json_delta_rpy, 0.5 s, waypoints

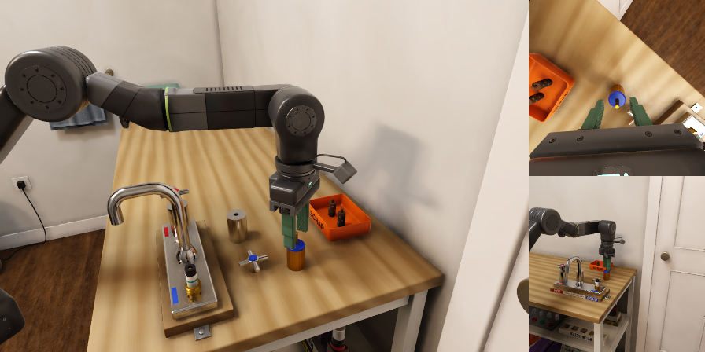R 476 -604 896, 0 0 -100, -100 -4 0, 46. Camera 23 -834 1262, 76 49 -44, 52 -85 -5

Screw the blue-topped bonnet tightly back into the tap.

{"arm": {"position": {"x": -0.5, "y": 0.6, "z": -31.8}, "rotation": {"roll": -0.1, "pitch": 0.0, "yaw": 0.0}}}
